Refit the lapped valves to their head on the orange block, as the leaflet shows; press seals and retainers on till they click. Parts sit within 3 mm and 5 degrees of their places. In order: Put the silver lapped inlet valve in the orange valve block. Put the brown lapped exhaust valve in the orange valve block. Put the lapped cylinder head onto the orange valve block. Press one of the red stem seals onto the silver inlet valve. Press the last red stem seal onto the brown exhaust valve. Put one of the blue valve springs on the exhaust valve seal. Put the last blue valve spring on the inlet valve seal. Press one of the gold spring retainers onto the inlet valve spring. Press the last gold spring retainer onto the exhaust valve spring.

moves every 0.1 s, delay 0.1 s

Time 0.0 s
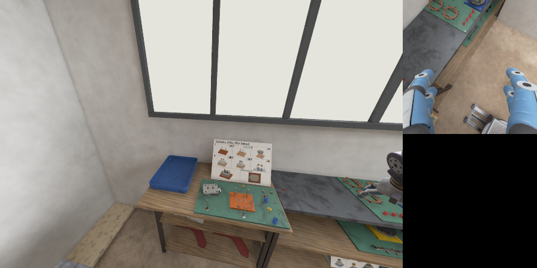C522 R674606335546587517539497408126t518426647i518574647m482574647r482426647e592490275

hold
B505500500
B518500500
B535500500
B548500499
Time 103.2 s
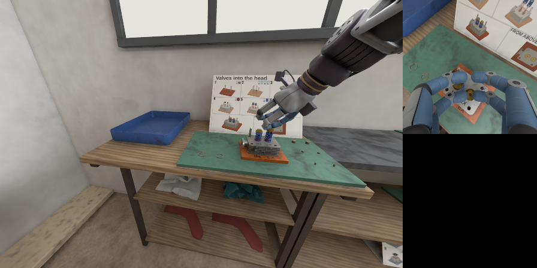C524 R554538356472579554589500546005t519489631i518510631m482512631r482488631e550477231

Rm500488494
Rm500488493r500512493
hold
Rm500487493
hold
R500501500m500487492r500513492
R500504500
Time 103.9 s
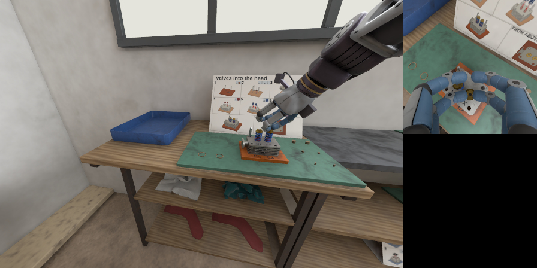C524 R554538355472579554589500546005t519489631i518510631m482512631r482488631e550477230

R500507501
R500508501m500486492r500513492
R500510501m500486492r500514492
R499512501m500486492r500514492
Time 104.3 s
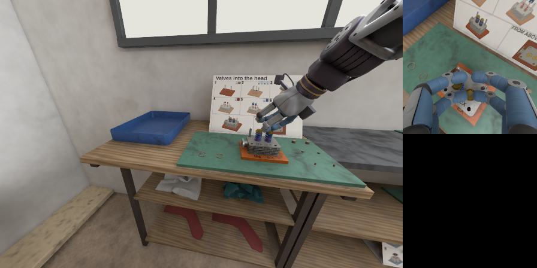C524 R554539356472579554589500546005t519489631i518510631m482512631r482488631e550477231

R499514501
R499513501m500485493r500515493
hold
Rr500516494
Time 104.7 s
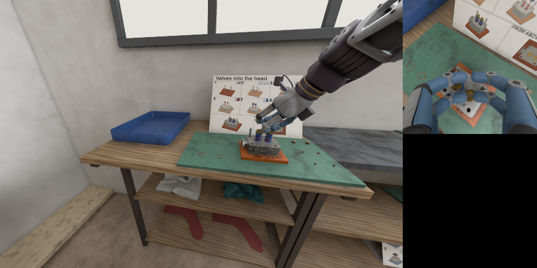C524 R554540356473580554589499546005t519489631i518510631m482512629r482487629e550477231

Rm500484494
Rt500499500i500502500m500485495r500515495
R499507500t500495500i500505500m500489496r500512496
R500500500t500493500i500508500m500493496r500508497
R501498500t500494500m500494497r500507497
R501498500m500496497r500505497
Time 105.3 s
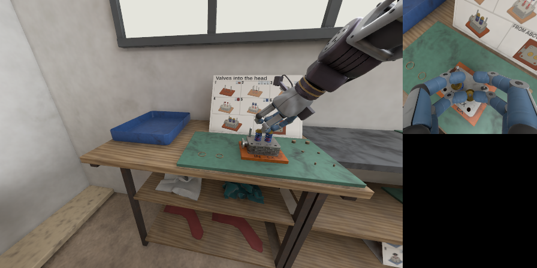C524 R554540356472580553589500546016t519483631i518516631m482512630r482487630e550477231

Rm500497497r500504497
Rm500498497r500503497
Rm500499498r500502498
Rm500500498r500500498
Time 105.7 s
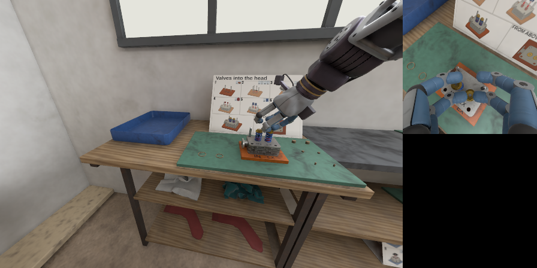C524 R554539356472579554589500546021t519481631i518518631m482512629r482487629e550477231

Rm500501499r500499499
Rm500503500r500498499
Rm500504502r500497501
Rm500505503r500496502
Rr500496502
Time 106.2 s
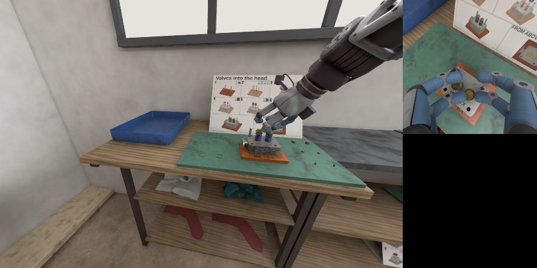C524 R554539356472579554589500546021t519481631i518518631m482516629r482485629e550477231

hold
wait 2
R500491500t500497500i500503500m500503500r500497501
R500481499t500494500i500506500m500507500r500493501
R500475497500503500500t500491500i500509500m500510500r500490500
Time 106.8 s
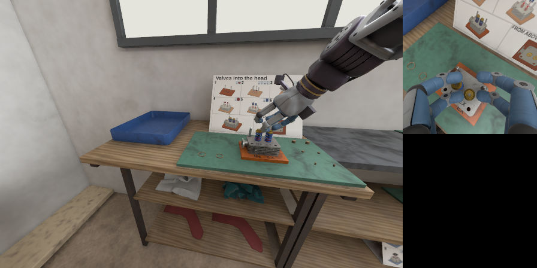C524 R554538356472580554589500546022t519481631i518519631m482519631r482481630e550477231

R499474494500507500500t500490500i500511500m500511500r500489500
R499469491501512500500t500489504i500512504m500511504r500489504
R499464488502516501500t500489509i500512509m500511509r500489509
R498461486502518501500t500491512i500511513m500511513r500492511
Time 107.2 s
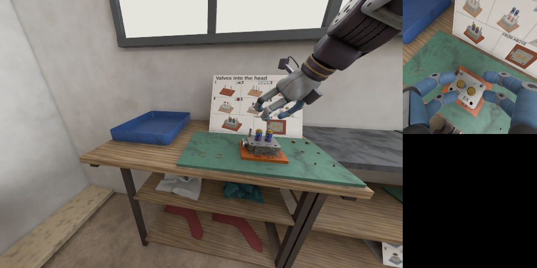C524 R554527354477579556592500538046t519469632i518531632m482531632r482469632e549477226

R498462485502518500500t500494510i500507510r500492510
R498466487502516500500t500497505i500504505m500504505
R499473490502513500500t500498502m500501502
R499482493501510500500
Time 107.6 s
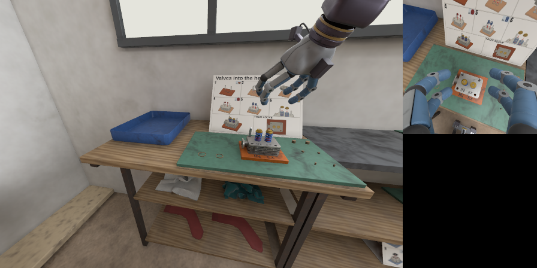C524 R554511348492577563599500512068t519459645i518543645m482543645r482457645e549479215

R500489494500507500500
R500495497
R500498499500501500500
Rt500499500
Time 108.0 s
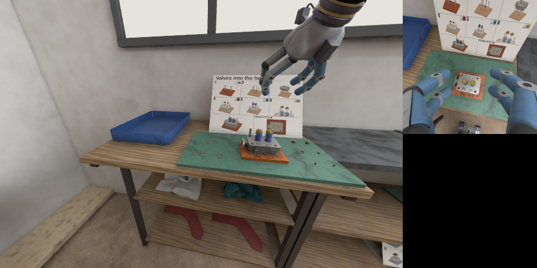C524 R554507346497577564600500504070t519458646i518543645m482543645r482457645e549479213

hold
hold
hold
hold
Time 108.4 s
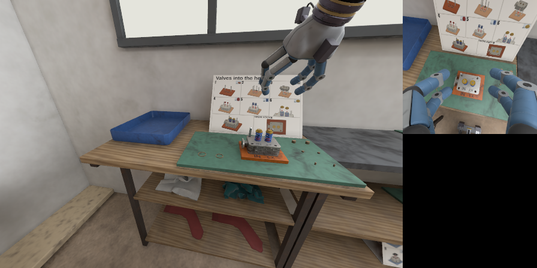C524 R554507346497577564600500504070t519457646i518543645m482543645r482457645e549479213

hold
hold
hold
hold
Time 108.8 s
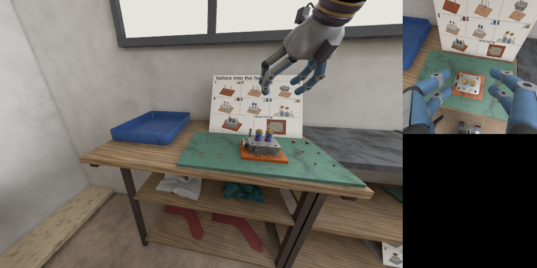C524 R554507346497577564600500504070t519457646i518543645m482543645r482457645e549479213

done
